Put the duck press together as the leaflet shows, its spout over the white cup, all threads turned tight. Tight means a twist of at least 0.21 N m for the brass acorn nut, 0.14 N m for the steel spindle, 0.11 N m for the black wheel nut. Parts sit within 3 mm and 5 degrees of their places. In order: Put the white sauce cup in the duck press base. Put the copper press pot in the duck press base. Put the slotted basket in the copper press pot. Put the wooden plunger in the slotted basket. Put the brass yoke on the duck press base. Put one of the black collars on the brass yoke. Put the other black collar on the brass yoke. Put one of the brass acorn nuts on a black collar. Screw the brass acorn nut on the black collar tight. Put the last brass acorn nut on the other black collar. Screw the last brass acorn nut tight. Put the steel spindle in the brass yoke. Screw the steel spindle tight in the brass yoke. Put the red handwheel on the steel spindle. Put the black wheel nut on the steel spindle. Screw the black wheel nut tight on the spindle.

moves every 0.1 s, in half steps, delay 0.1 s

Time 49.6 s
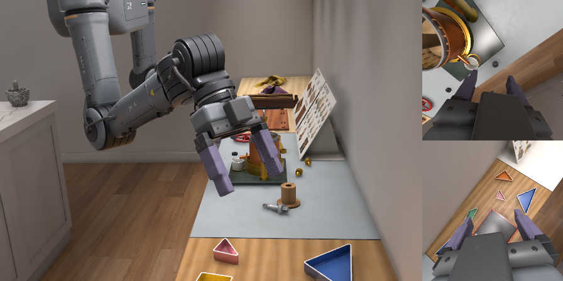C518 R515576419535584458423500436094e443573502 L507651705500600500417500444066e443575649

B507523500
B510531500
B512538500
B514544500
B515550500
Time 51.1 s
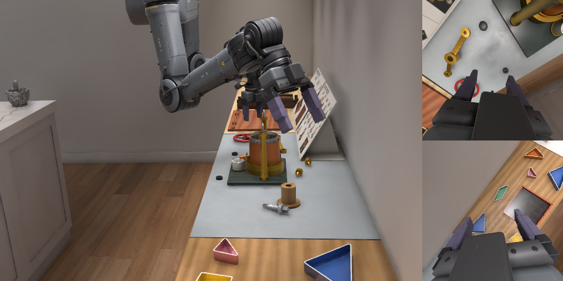C518 R551577500535584458423500436094e480573585 L542650786500600500417500444066e480575732

B517554500
B515549500
B513543500
B512537500
B510530500
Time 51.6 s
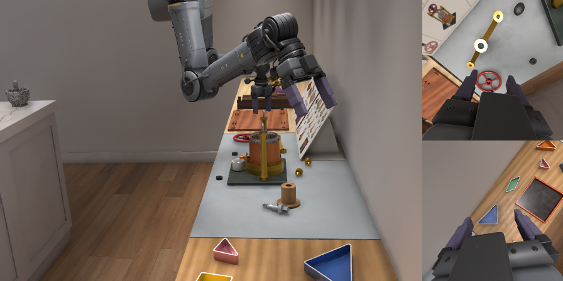C518 R562577527535584458423500436094e491573610 L554650813500600500417500444066e491575757

B507523500
B504515500
B502507500
hold
hold
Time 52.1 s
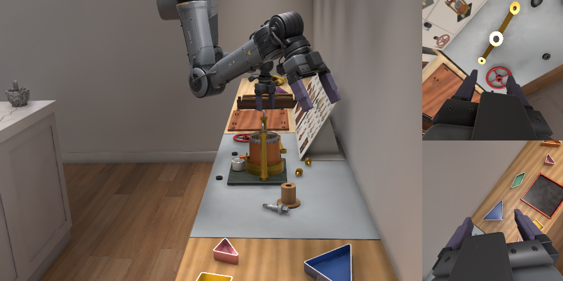C518 R566577535535584458423500436094e494573617 L558650821500600500417500444066e494575764

hold
hold
hold
hold
L509520487500510500500
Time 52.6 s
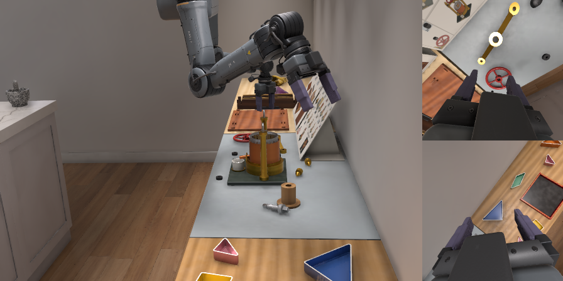C518 R566576535535584458423500436094e494573617 L558651821500600500417500444066e494575764

L519542474500520500500
L527560462500528500500
L532572456500534500500
L533574455500536500500
L531568461501532498500
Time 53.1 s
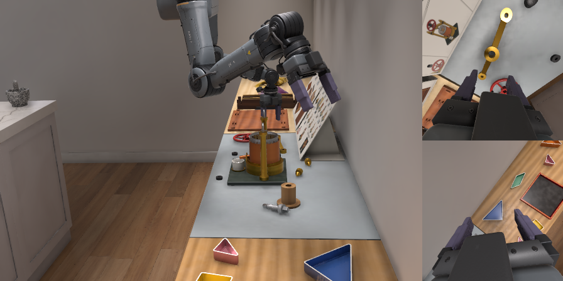C518 R566576535535584458423500436094e494573617 L565667811499600500405499469066e495573773

L522550471501524498500
L511532481498516499500
L507514492
hold
hold
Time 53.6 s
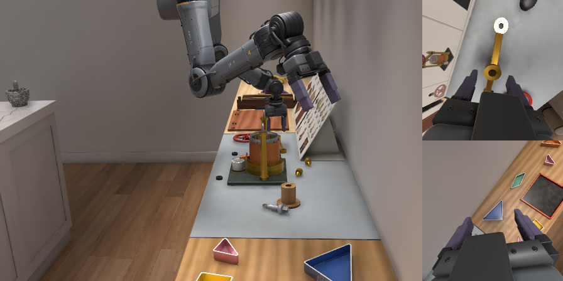C518 R566576535535584458423500436094e494573617 L569675806500600500402500481066e500573777

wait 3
L500500497
hold
L501500498
hold
hold
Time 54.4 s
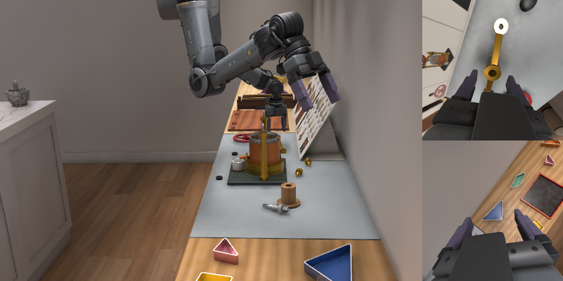C518 R566576535535584458423500436094e494573617 L569675806500600500402500481066e499573777

hold
L500522500
L499542502502502501500
L500548500
L500546500501500498500
L500538500
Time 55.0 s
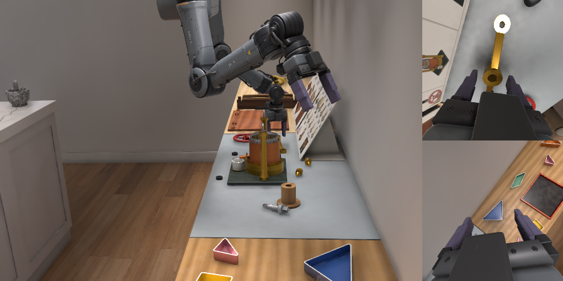C518 R566576535535584458423500436094e494573617 L569684806500600500402500482066e506572779

L499526502
L500512500
hold
hold
L500500500500500500460
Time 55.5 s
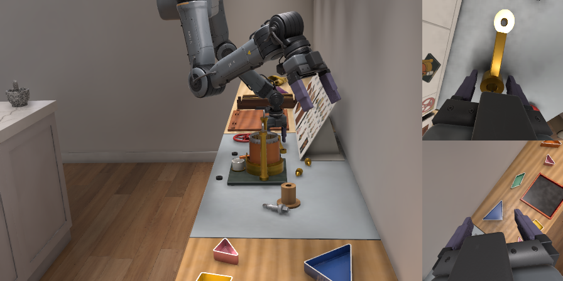C518 R566576535535584458423500436094e494573617 L568689806500600500402500481066e510571780

L500500500500500500460
L500500500500500500460
hold
L500500500500500500460
L500500500500500500490
L500500500500500500490
